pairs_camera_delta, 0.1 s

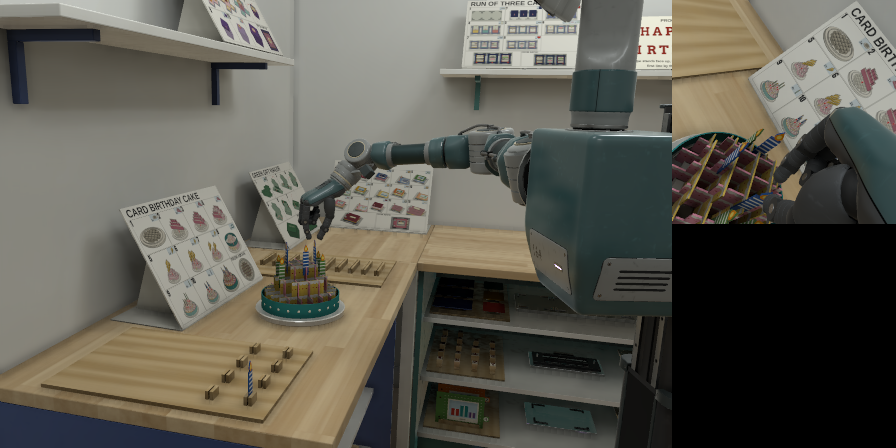R -52 25 1414, -11 98 17, -95 -5 -31, 4, tips 15 33 124, 15 60 126, 6 44 74, -10 40 65, -22 39 59. Base. Camera 504, 2 -98 -20

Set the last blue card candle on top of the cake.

position x=+1 y=-10 z=-2 rotation rx=+0.0 ry=+0.0 rz=-0.1 grip=-1 thumb thumb_x=+0 thumb_y=+0 thumb_z=+0 index index_x=+0 index_y=+0 index_z=+0 middle middle_x=+0 middle_y=+0 middle_z=+0 ring ring_x=+0 ring_y=+0 ring_z=+0 little little_x=+1 little_y=+0 little_z=+1 | base forward=+0 left=+0 turn_left=+0.0
